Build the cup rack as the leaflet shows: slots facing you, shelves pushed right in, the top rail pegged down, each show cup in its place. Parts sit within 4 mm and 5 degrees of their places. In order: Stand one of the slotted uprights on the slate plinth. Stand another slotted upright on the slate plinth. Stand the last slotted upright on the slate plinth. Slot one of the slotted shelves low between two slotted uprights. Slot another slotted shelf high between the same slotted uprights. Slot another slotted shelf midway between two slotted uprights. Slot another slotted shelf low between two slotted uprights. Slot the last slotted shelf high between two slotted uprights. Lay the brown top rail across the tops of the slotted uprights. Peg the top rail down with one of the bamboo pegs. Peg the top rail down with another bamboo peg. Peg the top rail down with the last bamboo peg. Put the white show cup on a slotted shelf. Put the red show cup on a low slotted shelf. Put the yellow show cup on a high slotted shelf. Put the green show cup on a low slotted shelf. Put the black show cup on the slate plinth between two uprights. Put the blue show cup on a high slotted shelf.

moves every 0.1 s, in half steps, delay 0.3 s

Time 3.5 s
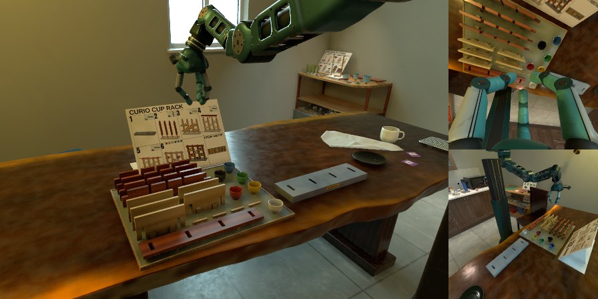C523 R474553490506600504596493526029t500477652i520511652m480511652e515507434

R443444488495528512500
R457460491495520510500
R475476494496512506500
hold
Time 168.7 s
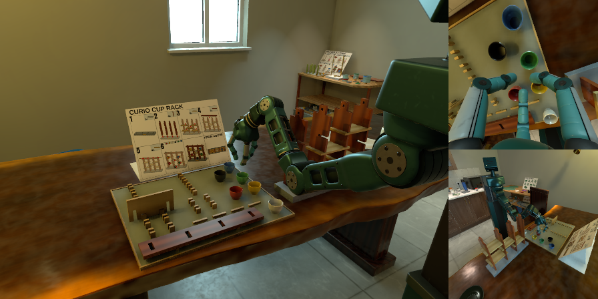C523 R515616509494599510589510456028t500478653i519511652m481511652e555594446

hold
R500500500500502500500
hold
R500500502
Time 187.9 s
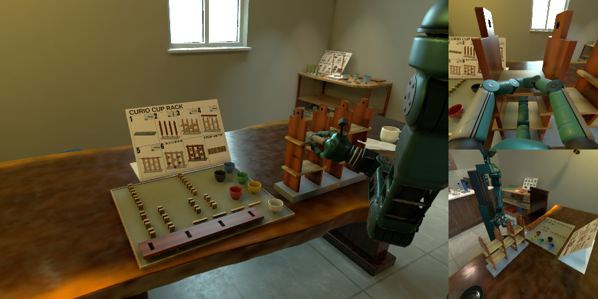C523 R579592500456503590579548537002t500494648i506503648m487508651e595603393

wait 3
Rt500518488i476486479m532481474
Rt500504496i490494492m518490488
Rt500487503i509505502m499501499
Rt500481504i516509504m491505501
Rt500480504i517510504m490506501
R500500500i514508503m491505501
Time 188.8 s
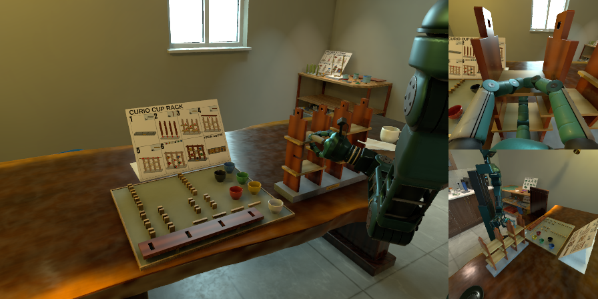C523 R579592500456503590579548537003t500493648i506503648m487508652e595603393

Rt500497501i505503502m496502501
Rt500501500i501500500m500500501
R505500490t500502500m501499500
R516500469i499499500
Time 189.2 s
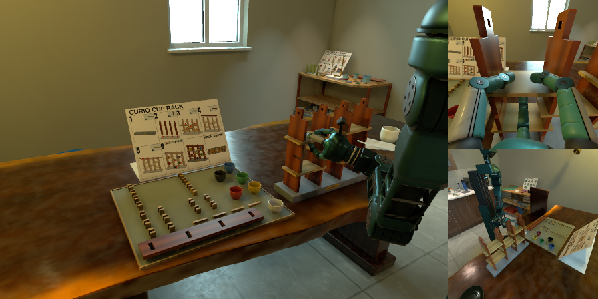C523 R578592500456503590579548537037t500473652i523513652m477513652e595603393

R524500452
R528500442502500498500
R516502445507496491500t500494500i505503500m495503500
R495508454515492483500t500489500i510506500m490506500
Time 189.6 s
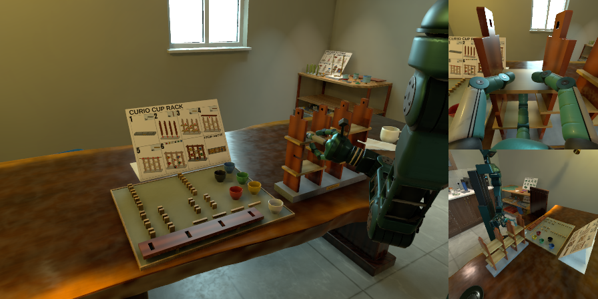C523 R581592496456504590579548537035t500474652i522513652m478513652e595604389

R477510464520490476500t500484500i514508500m486508500
R468512470522488472500t500483500i516509500m484509500
R464512475522488472500t500482500i516509500m483510500
R462512477522488472500t500484500i515509500m485509500
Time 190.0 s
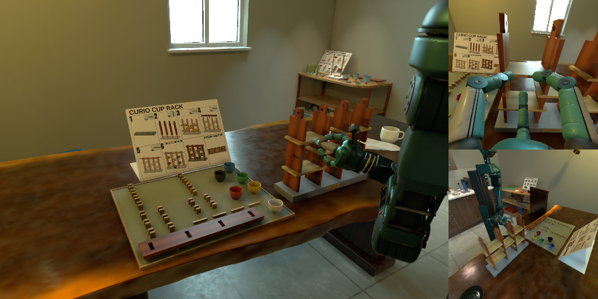C523 R582593485453501588582538543048t500467653i528516653m472516652e594606382

R460512479522486472500
R458512481522486472500
R458512481522486472500
R456514481522484472500
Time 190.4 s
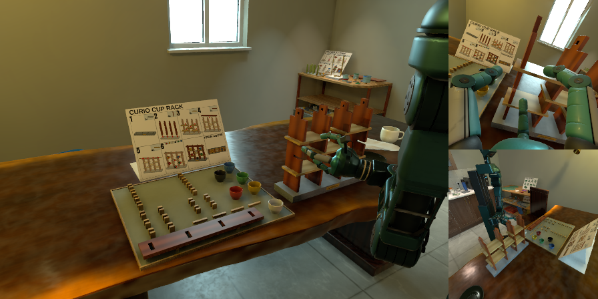C523 R574596479445497584583512554091t500446653i546527653m454527653e592607381

R457514483520484474500
R457514485520484474500
R457514485520482472500
R457512485522482472500
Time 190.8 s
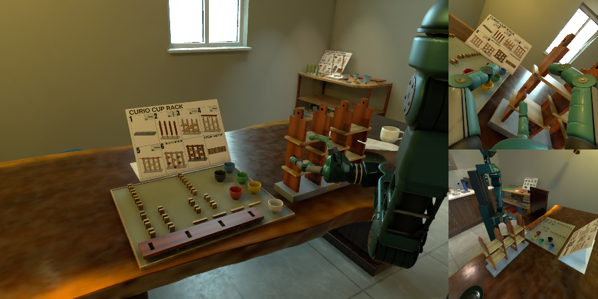C523 R565599475436496577576486563098t500443653i550529653m451528653e591607381

R457514487522482474500
R455516487520482474500
R455514487520482474500
R457514487520482474500
